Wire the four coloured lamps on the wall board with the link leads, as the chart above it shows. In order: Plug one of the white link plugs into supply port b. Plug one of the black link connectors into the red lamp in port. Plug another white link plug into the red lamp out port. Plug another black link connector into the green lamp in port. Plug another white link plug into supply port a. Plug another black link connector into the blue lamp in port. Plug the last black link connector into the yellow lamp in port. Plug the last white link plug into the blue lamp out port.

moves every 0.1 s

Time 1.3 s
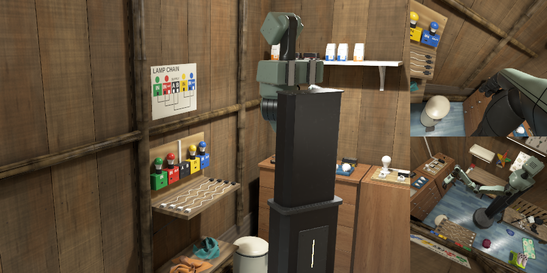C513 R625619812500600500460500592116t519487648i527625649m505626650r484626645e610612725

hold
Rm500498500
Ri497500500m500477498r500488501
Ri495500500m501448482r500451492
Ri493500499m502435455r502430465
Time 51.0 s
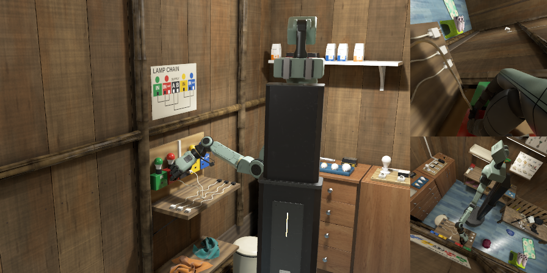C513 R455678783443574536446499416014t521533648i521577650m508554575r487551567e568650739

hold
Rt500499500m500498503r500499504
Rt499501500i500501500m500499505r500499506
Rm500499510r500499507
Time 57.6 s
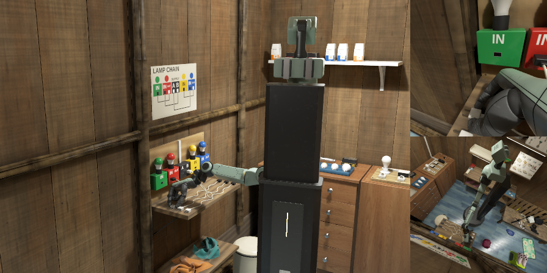C513 R456705752471579446412500547010t520535649i521576651m508552589r487548580e575655728

Rt500509497i501490496m500500497r500501497
Rt501513496i502486495m500500496r500500496
Rt500510497i501491497
Rt500507499i500495499m500500496r500500497
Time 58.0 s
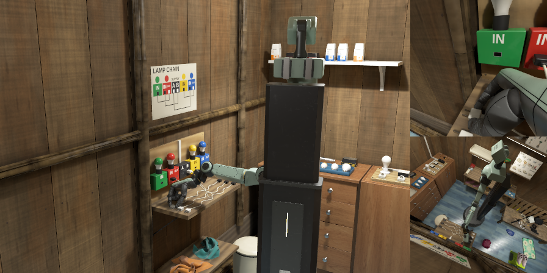C513 R456705752471579446412500547008t520536648i521574650m508552586r487548576e575655728

Rm500500496r500500497
Ri501494498m500500496r500500497
Rm500500496r500500497
Rm500500496r500501497
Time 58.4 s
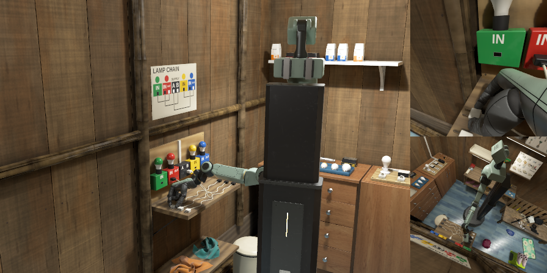C513 R456705752471579446412500547009t520536649i521575650m508553581r487548573e575655728

R502499501
R507493502m500501497r500501498
R511485503500501500500
R512477504500505500500r500501498
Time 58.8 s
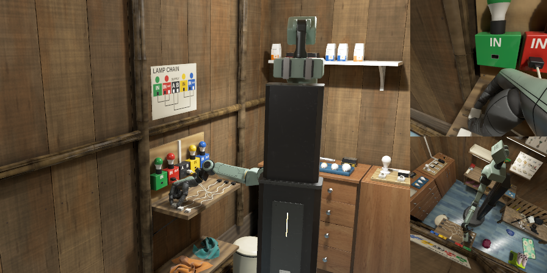C513 R459702753471579446412500548009t519536649i521575650m508554577r487550570e577656727

R510471505500509501500t501508498i501493499r500501498
R507468504500514500500t501509497i501491498m500500499r500501498
R504467503500517500500t501511497i502488497r500501499
R502467502500517500500t501512497i502486496
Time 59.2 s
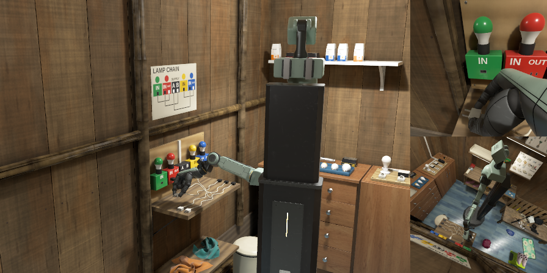C513 R462688755460579453424500565009t520537648i521575650m508554576r487551568e584658722

R502468502500518500500t501514496i502485495
R501467503500518500500t501515496i502484495
R501468503500518500500
R502469503500518500500t502515496
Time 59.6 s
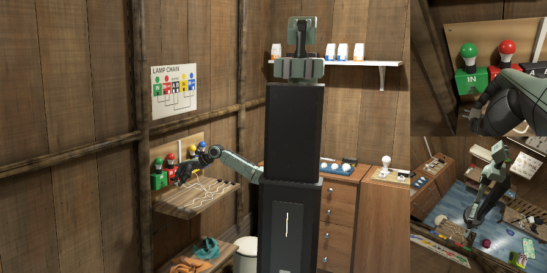C513 R462674757449579466444500583008t519536648i521574650m508554576r487551568e586659719

R502471504500517500500
R503474506500517499500
R504478509500518499500
R506483512500518500500
